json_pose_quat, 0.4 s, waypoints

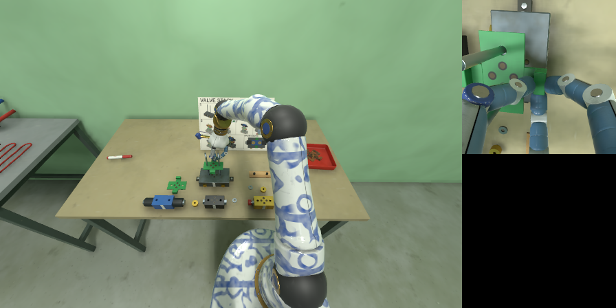R 540 225 127, -11 18 -98, 88 -45 -18, 7, tips 0 -12 145, 11 7 145, -8 4 145. Base. Head 0 48. Camera 19 151 732, 67 0 -74, 0 -100 0
{"arm": {"position": [0.540, 0.225, 0.127], "rotation": [0.107, -0.850, -0.516, -0.001], "gripper": 0.007, "thumb": [0.000, -0.012, 0.145], "index": [0.011, 0.007, 0.145], "middle": [-0.008, 0.004, 0.145]}, "base": [0.000, 0.000, 0.000], "head": [0.001, 0.839]}

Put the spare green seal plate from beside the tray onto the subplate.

{"arm": {"position": [0.540, 0.225, 0.076], "rotation": [0.107, -0.850, -0.515, -0.003], "gripper": 0.000, "thumb": [0.000, 0.000, 0.139], "index": [-0.003, -0.004, 0.136], "middle": [0.002, -0.001, 0.140]}}
